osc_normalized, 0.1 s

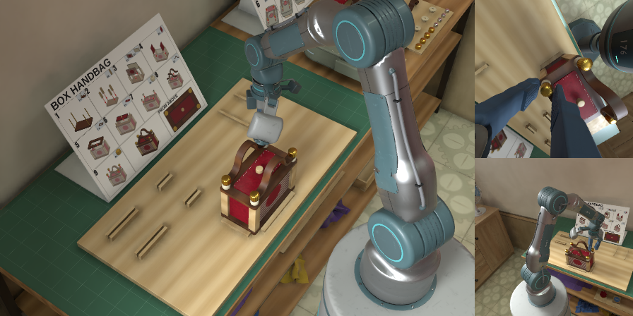R 469 -62 170, -12 10 -99, -75 64 15, 26. Camera -260 774 1404, 45 -46 -76, -71 -70 0

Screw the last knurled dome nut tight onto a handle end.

[-0.008, -0.019, 0.001, 0.000, 0.002, 0.337, 0.42]
